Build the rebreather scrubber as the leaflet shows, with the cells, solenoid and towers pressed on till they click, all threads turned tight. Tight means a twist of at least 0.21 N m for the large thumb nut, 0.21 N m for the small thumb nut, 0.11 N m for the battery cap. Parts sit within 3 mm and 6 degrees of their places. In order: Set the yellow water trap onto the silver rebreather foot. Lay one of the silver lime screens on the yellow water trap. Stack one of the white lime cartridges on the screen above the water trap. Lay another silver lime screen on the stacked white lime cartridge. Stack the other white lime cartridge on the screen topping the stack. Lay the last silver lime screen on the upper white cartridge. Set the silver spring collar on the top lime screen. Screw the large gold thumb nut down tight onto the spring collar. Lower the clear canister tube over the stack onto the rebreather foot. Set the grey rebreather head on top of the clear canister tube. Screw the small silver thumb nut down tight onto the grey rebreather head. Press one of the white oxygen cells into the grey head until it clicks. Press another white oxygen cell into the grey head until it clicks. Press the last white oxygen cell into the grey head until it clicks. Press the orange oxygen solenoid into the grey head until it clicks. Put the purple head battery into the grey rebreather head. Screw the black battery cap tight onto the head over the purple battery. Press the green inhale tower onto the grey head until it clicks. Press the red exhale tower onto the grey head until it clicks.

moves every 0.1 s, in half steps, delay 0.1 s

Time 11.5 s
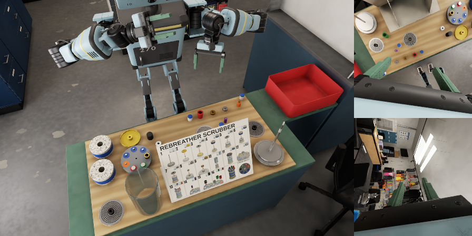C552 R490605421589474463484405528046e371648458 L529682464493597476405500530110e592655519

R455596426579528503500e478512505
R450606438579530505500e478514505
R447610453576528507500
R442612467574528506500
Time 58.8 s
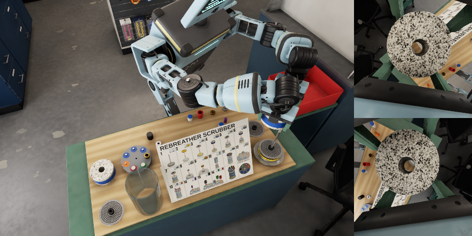C552 R588681383512597519585500448087e515651399 L601681403487597480414499552088e607652488

B508511517
B505507511
hold
hold
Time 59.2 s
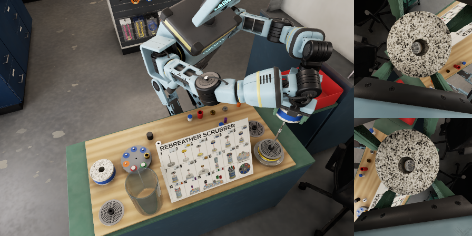C552 R600681388511597519588500452087e524651400 L612681408488597479412499548088e612652492

hold
hold
hold
R502500540 L488498520
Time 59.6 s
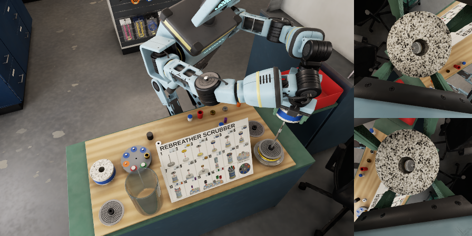C552 R599681387511597519588499452087e524651400 L611681408488597479412500548088e612652492

R495500566 L482498548
R493500571 L481500552
R502506526506498497506 L490506507
R515512475506498497500 L499512456
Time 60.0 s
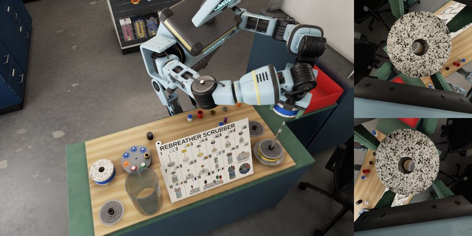C552 R598682397512598519587499451087e520653397 L609682417489597479412500547088e622656499

R516510459 L501510441
R513502473 L501502455
R511496495 L498494474
R508494506
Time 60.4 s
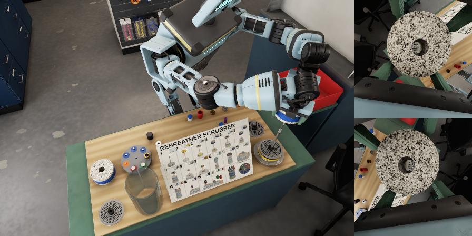C552 R600684388511597520588500452087e523653399 L611684408488597480412499547088e613655492

L493496490
hold
hold
hold
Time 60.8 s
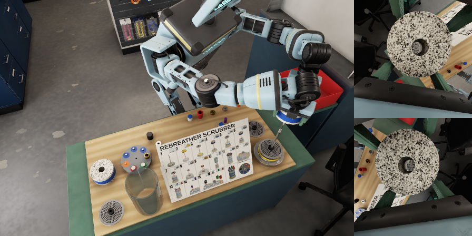C552 R600684387511597520588500452087e523653400 L612684408488597480412500547088e613654492

R507520513 L492520494
R507546513 L493546493
R507570510e483536486 L493570490
R507582510 L492582491
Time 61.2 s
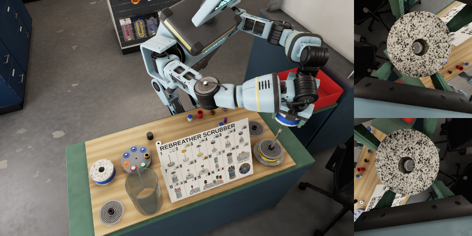C552 R600689387512597519588499452087e522656398 L612689408489597479412500547088e615658493

R507588513 L492588494
R505590514 L492588494e513548507
R505588511 L490588493e508544506
R505588511 L490588493
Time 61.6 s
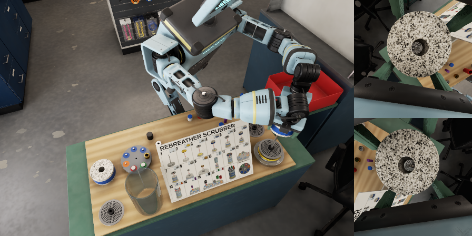C552 R600711387511597520588499452087e519669395 L612710408489597480412500547088e619671495

R507588513 L493588493
R507590513e500542503 L493590493
R507590513e501540504 L492590494
R505586511e504542507 L490586493
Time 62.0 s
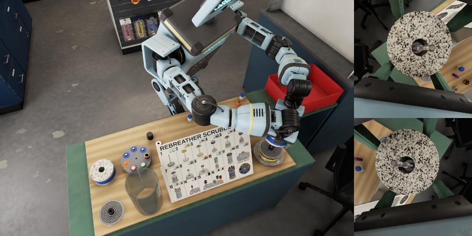C552 R600731387511597520588499452087e519678395 L612731408489597479412500547088e618682496

R505572511 L490570493
R507552513 L492550491
R507534513 L492532494
R507516513 L493516493
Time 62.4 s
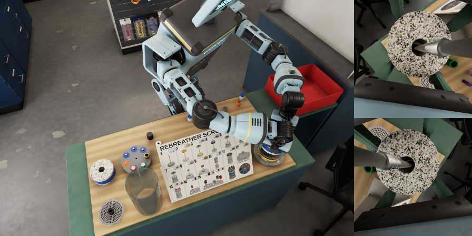C552 R600744387511597520588500452087e519683397 L612744408489597480412500547088e616688496

R505506511
L492500491
L492496491
hold
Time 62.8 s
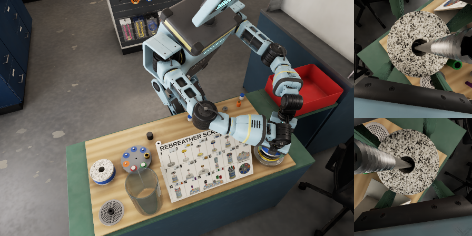C552 R600747387512597520588499452087e519685397 L612747408489597480412500547088e616689496

R507496513
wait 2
R508500511 L493498493
R510504513 L494502494
R510506513 L494504494
R508506511 L493504493
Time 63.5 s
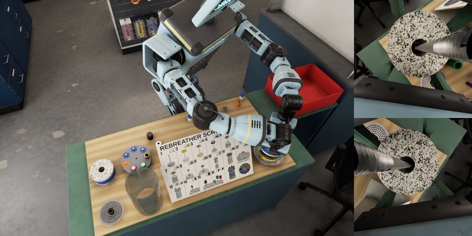C552 R600748387511597520588499452087e520686398 L612748408489597480412500547088e616690496

R505506511 L492504491
R505508511 L490506493
R507512510 L492510491
R507516510 L492514491
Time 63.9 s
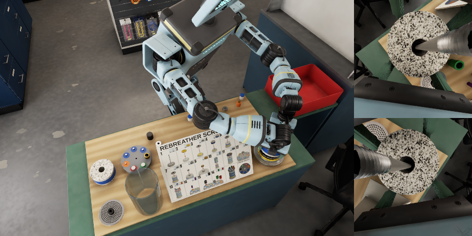C552 R600749388512597520588499452087e520686398 L612749408489597479412500547088e616690496

R501500499500500500500 L501502499500500500500
hold
R500502500500500500506 L500500497500500500506
R500502503500500500506 L497500497500500500506
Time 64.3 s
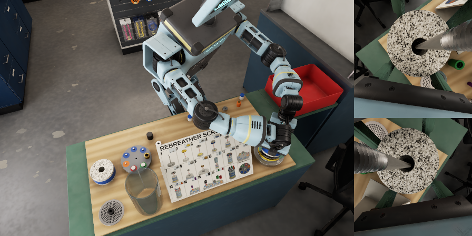C552 R600749387511597520588500452085e520686398 L612749409488597479412499547086e616690496

hold
R504500504501498499506 L499498496497500500506
L497498494497500500506
R505498509501498499506 L497496494497500500506
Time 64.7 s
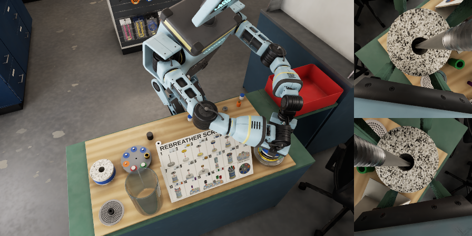C552 R600749386511597519587499452079e520686398 L613750409489597480412499547081e616690496

R504498510 L496494493497500500506
R505498511501498499506 L495494491497498500506
R507498510 L496494490
R510498513504498499508 L496494490496500501506
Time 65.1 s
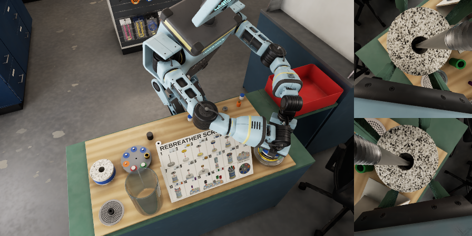C552 R599749386511598518587499451075e520686398 L613750409490598481412500547078e616690496

R511498514
R511498517 L496494490496500501506
R510498519 L494494491
hold
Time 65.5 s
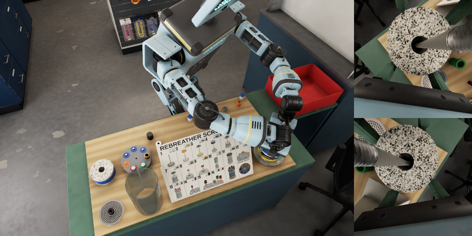C552 R600750386510598518587500451075e521686398 L613750409489598482412499547077e616690496

R507498519504498496500 L492492491
R505498517
R504498516 L489494488
hold
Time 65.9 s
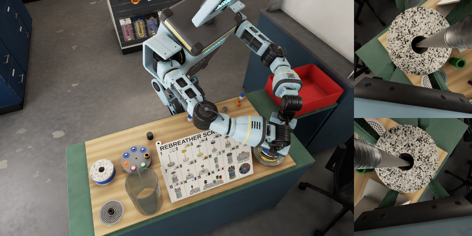C552 R599750386511598518587499451075e520686398 L613750410490598481412500547077e616690496

R505496514 L490494487
R507496513 L492492486
R508496511 L492492486
R510498513 L495492486
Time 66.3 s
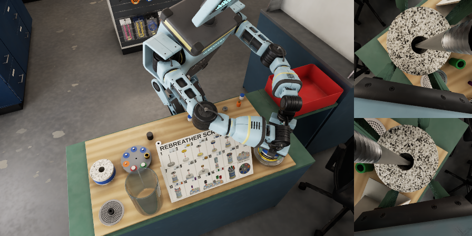C552 R599750386511598518587499451075e520686397 L612750409490598482412500547077e615690496

R510498513
R511498514 L496494487
R512496516 L497494489
hold
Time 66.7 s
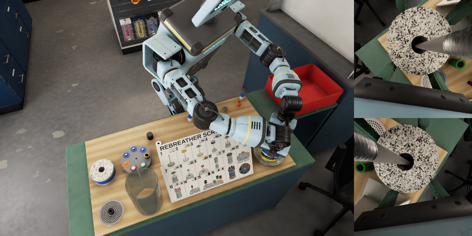C552 R599750386510598518587500451075e520686398 L612750409490598482412499547077e615690495

R511496517 L496494490
hold
L493494490
R507498516
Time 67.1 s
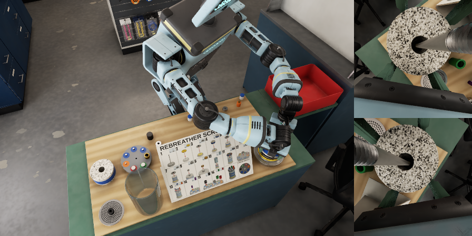C552 R599750386510598518587500451075e521686398 L613750409489598482412499547077e615690496

hold
hold
hold
R510502516 L493498490
R508504514 L493500490
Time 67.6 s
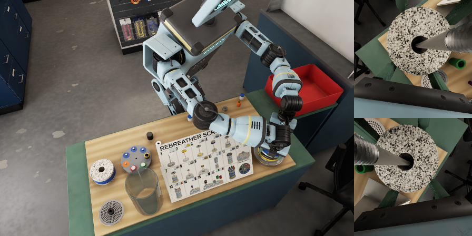C552 R599750386511598518587500451075e520686398 L613750409490598482412500547077e615690496

R507506516 L493502487
R507506516 L493502487
R508506517 L493502490
R508504517 L493500490
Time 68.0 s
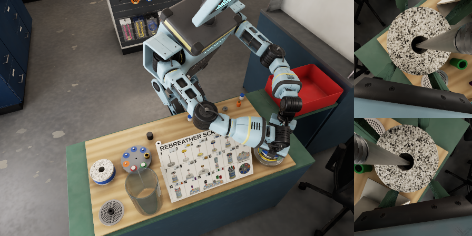C552 R599751386511598518587500450075e520687398 L613752409490598482412500547077e615691496

hold
hold
R508498514503496497531 L493494487494498503530
hold
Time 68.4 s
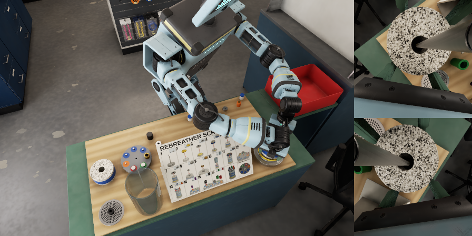C552 R599752386511598518587499451075e520688398 L613752409490598482412500547077e615691496

hold
hold
R500500500
hold
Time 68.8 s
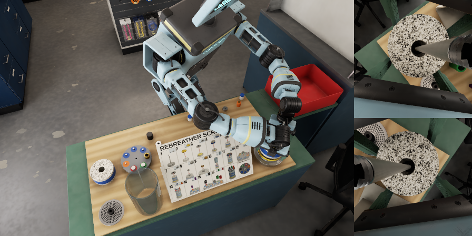C552 R600752388512597519588499452106e521688399 L612751408489597479412500547107e614691495

hold
hold
R499492499500500500504 L500494500500500500503
R499482499 L501484501
R499466499 L501466504
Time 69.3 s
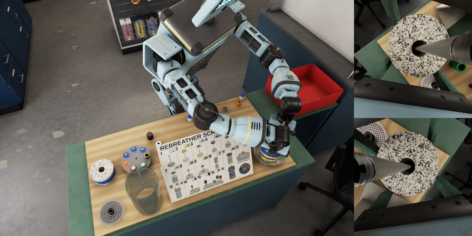C552 R600751388512597519588499452110e520687398 L612750408489597479411500546110e615691496

R497456497 L503454506
R495446491 L505446509
R493444487 L507444513
R493456487e495472491 L505454511
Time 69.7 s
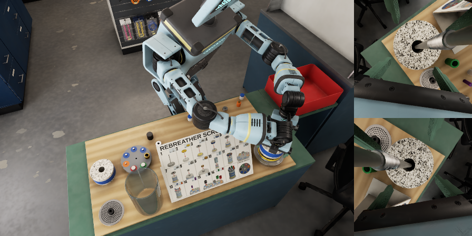C552 R599740386512597519588499452110e519682396 L613740409489597479411500546110e619686498

R495472491 L505472509
R497486497
R500496500 L501496501
hold
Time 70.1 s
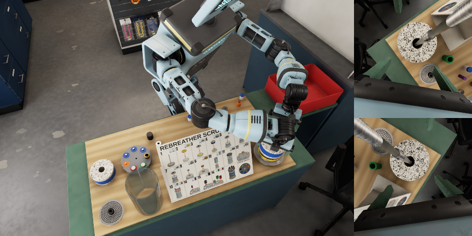C552 R598735385512597519588499452110e518679395 L614735411489597479411500546110e621685499

hold
R500470500500510500500 L488490514494488503460e524498522
R500438500500520500500 L478484529489472505460
R499410499500532500500 L471500545483458505460
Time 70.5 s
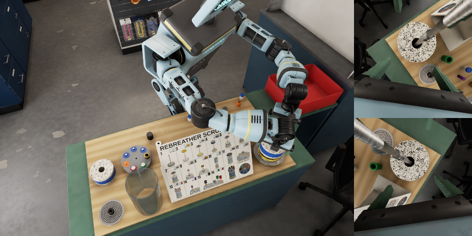C552 R599731385513597519585499448110e517676394 L612733413489596476409500541095e626685504

R494398500503540500500 L465524550480450505460
R490390498503548500500e473448487 L465536550477446505472
R484390498500552500500e471442487 L468536547476444504500
R477388500500556500500e466444488 L469538546476444501500
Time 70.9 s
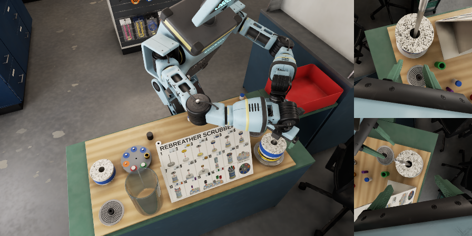C552 R597708384519597515564499423110e511665391 L605738423499591459400501504046e633695519

R467392501501560499500e461446488 L474542545476444498500
R452400502501562499500 L477548545476444495500
R436410503501564501500 L478554543477444494500
R416432506501564501500 L482556534480454494500
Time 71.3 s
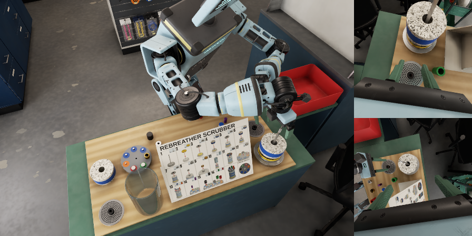C552 R588685385525597505524499403110e500655388 L599749434522582448407500462046e630709526

R402458508501562499500 L491550520486468494500
R392488509501560499500 L497538508493482496500e483524500
R387506509501558501500 L500524503
R385516511501552501500
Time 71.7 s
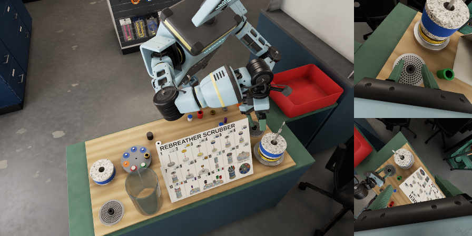C552 R567678387525596494477500403110e479654385 L598758438536577447417500444046e626716527

R389518512500548500500e394510505 L500504500
R404518510500538500500
R426514507501526501500 L500500500
R455508505501514501500
